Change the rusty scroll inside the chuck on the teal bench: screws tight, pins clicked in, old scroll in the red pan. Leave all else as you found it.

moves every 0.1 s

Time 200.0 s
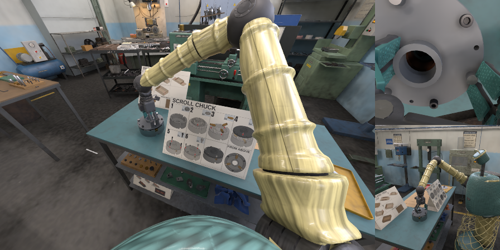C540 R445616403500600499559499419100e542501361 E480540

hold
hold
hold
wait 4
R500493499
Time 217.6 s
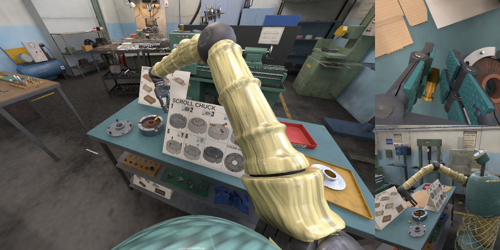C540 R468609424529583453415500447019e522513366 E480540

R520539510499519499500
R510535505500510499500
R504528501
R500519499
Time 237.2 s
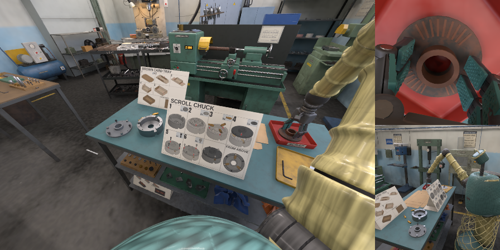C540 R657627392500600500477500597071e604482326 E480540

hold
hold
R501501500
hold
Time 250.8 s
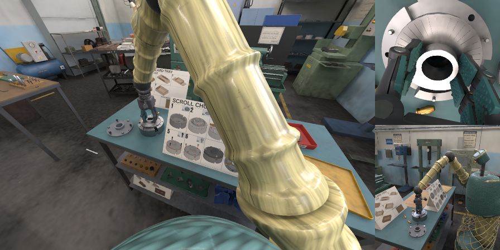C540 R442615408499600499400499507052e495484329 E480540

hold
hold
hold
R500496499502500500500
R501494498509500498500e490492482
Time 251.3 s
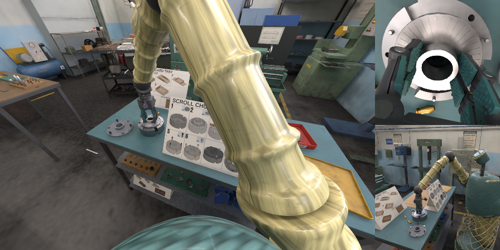C540 R442615408499600500400499507052e494484328 E480540

R501492497515500496500e486488473
R500492496511500497500e491491480
R500494497504500499500
R501500500
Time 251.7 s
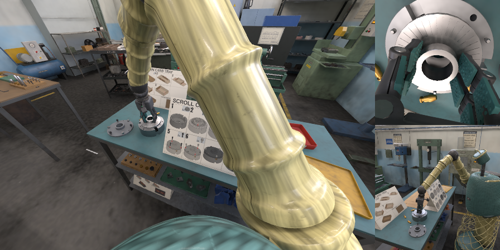C540 R442614408502599514400501507051e491480321 E480540

R500502500
R500496499
hold
hold
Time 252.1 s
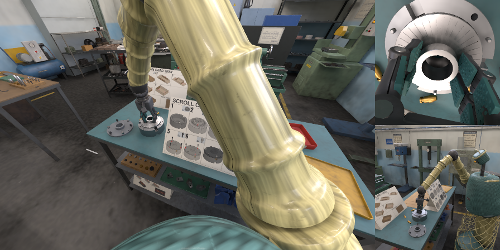C540 R442614408502599514400501507052e491481321 E480540

hold
hold
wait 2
R500497499
R499499499
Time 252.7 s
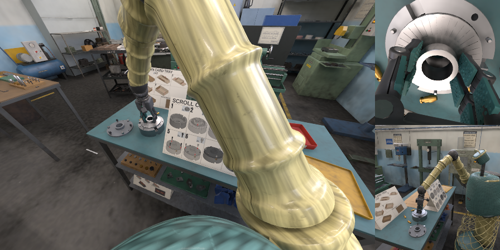C540 R442614408502599514400501507051e491481321 E480540

R500500500
hold
R500500499
hold
R500499500
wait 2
R501499500
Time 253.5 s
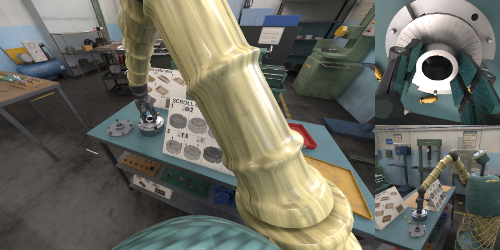C540 R442614408503599514400502507051e490481321 E480540

R501499499
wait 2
R500500498
R499500498
R499499499
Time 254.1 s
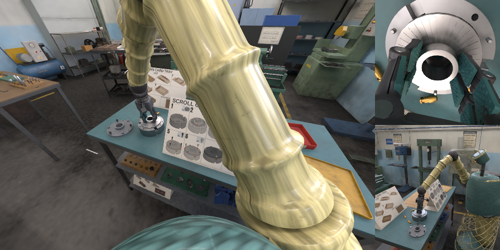C540 R442614408503599514400502507051e490481321 E480540

R499499499
R498499499
R498499500
R499499501
R499499500
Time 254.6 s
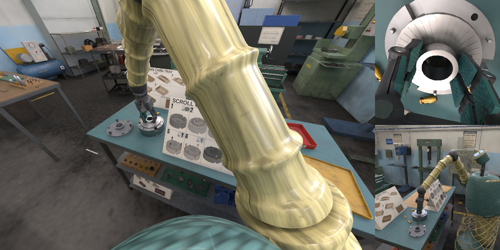C540 R441614408503599514400502507052e490481321 E480540

R499498499501499501500
R500496499
R500497499
R500499500
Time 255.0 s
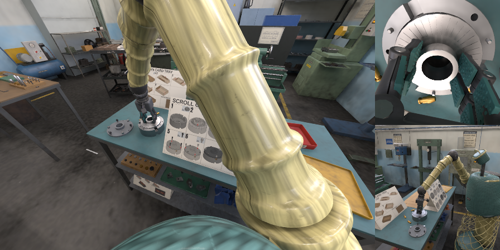C540 R441615408502599515400501506052e490481321 E480540

R500500500
R500499500
R500499499
R500499499
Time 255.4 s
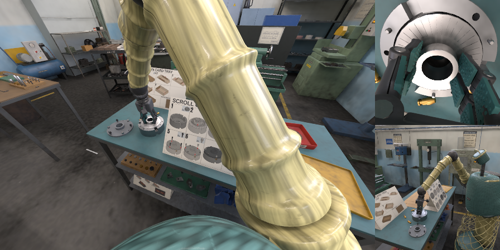C540 R441616408502599514400501506052e490482322 E480540

R500500500
R500500500
R500499500
R500499500
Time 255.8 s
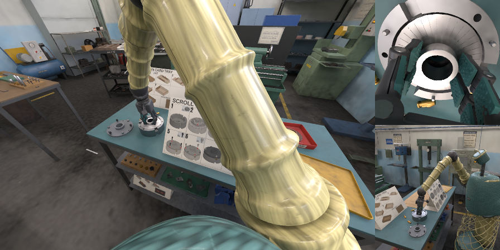C540 R441618408502599514400502506052e489483323 E480540

R500499500
R500499500500500500500
hold
R500499500
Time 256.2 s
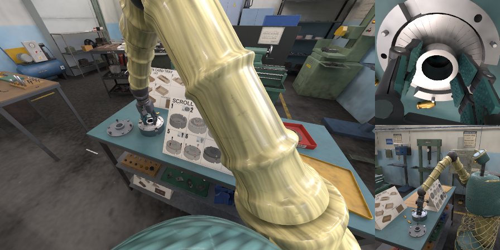C540 R441619408502599514400501506052e489483323 E480540

R501499499500500500500
R500500499
R500500500500500500500
R500500500
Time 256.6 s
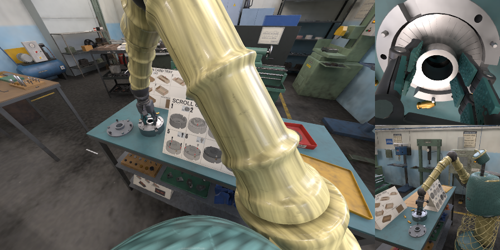C540 R441619408501599514400500506051e490483324 E480540

R500500500500500501500
hold
R500497500500500499500
hold
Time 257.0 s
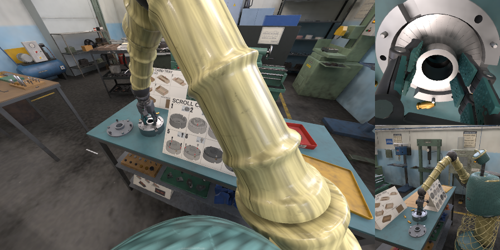C540 R441619408500599514400499506051e491482324 E480540

hold
R500497500
hold
R500496500
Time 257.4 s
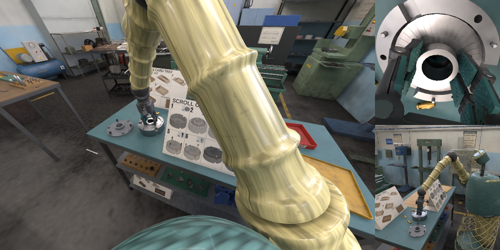C540 R441619408500599514400499506051e490483324 E480540

R501494499499500499500
R501493499
hold
R500497499
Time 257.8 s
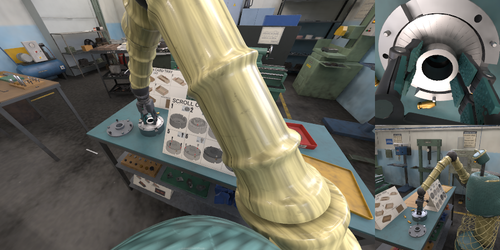C540 R442618408501599513400500506051e491482324 E480540

R500500499
R500502499
R500502499
R500502499
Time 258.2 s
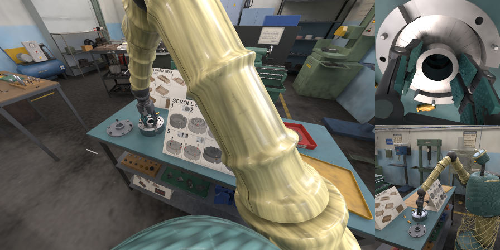C540 R442620408501599513400500506051e490483324 E480540

R501503500
R501503500
R500497500
hold
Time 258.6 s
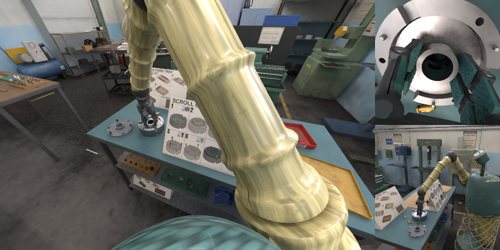C540 R442620408501599513400500506051e490483324 E480540

hold
hold
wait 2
R501496501497500500500
R501494502491500500500
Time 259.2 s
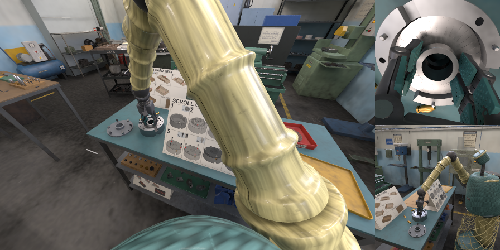C540 R442620408501599511400500506051e491484326 E480540

R501494502490500500500
R500495501
R500497499499500500500
R500496499
